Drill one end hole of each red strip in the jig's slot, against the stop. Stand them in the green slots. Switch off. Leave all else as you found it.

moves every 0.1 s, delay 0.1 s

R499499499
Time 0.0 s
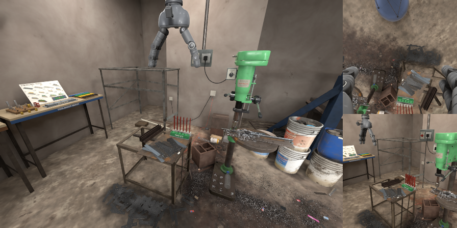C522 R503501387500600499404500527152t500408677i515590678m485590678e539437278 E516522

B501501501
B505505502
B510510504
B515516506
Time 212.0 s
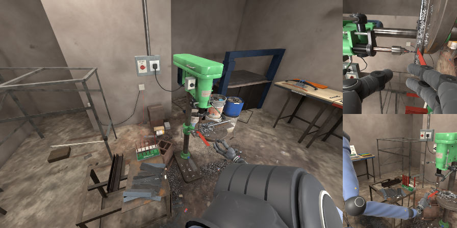C532 R602699459446490584495600508026t500475676i515523678m485523678e646646287 E455532

R522449511503503502500
R522449510503503502500
R521448510503503502500
R521449511503503502500e505492503
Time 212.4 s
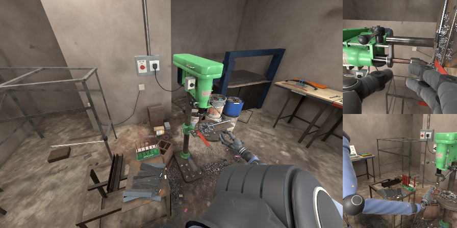C532 R611678463449486585492599512026t500475676i515523678m485523678e651639286 E455532

R517455514503502502500
R512463518503502501500
R503475524502501501500
R495485528501501501500
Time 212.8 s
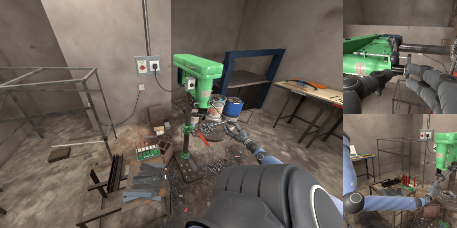C532 R618661471452482586491598516026t500475676i515523678m485523678e653636290 E455532

R491492528
R490494525501501500500
R492494519
R494495513
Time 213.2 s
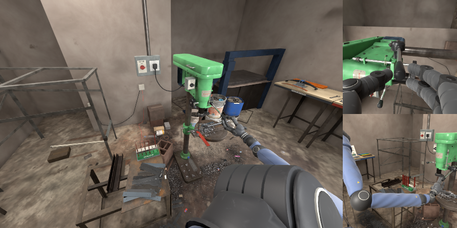C532 R615658482453480586490598517026t500475676i515523678m485523678e650637300 E455532

R497497506
R498498502
hold
hold
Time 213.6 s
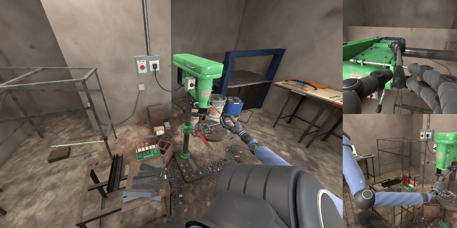C532 R614657485453480586490598517026t500475676i515523678m485523678e649637302 E455532

hold
R499500499t500505500i500496500m500495500
R499503500
R498509502501500501500t500499500i500496500m500495500
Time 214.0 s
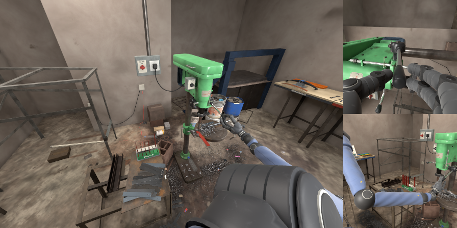C532 R614657485453480586490598517023t500476677i515522678m485522678e649637302 E455532

R497516504502500501500t500499500i500496500m500495500
R496523508503500502500i500496500m500495500
R496527511504500502500i500496500m500495500
R495529512504500502500i500496500m500495500
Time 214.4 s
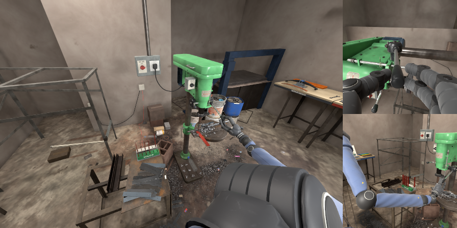C532 R613665487453476585488597521020t500473677i515517678m485516678e642644308 E455532

R494527512504500502500i500496500m500495500
R495520510503500502500i500496500m500495500
R496513508502500501500i500495500m500495500
R497507505i500495500m500499500
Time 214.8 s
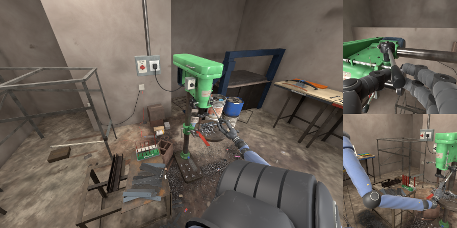C532 R612675492454470583485595526017t500473678i515513678m485511678e633651315 E455532

R498504503i500495500
R499501502500500500500t500506498i500499499m500496498
R499501502t500513496i500495497m500490496
R498502502t500520493i500490495m500485494
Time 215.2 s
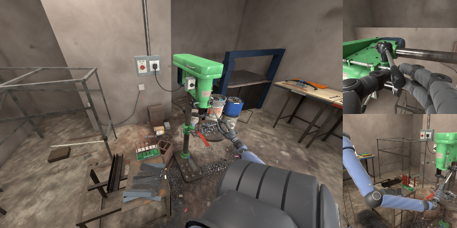C532 R611677493454469583484595527014t500473677i515508677m485510678e631652317 E455532

R498502502500501500500t500522492i500489495m500484493
R498502502m500484493
R498503502500500500500
R498503502
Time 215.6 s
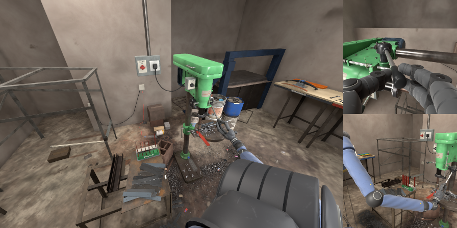C532 R611679494455468583484595528011t500475677i515506676m485509678e629653319 E455532

R498503502500500500500
R498504503500500500500
R498505504
R498505504499500500500
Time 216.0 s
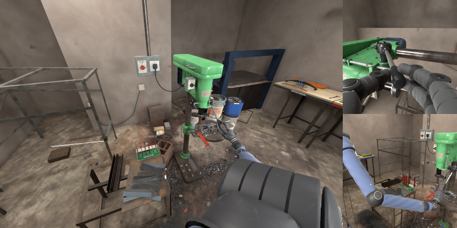C532 R611680496455466582484594530010t500473677i515505676m485507678e627654321 E455532

R498506504
R498506505499500500500
R498506505
R498506505
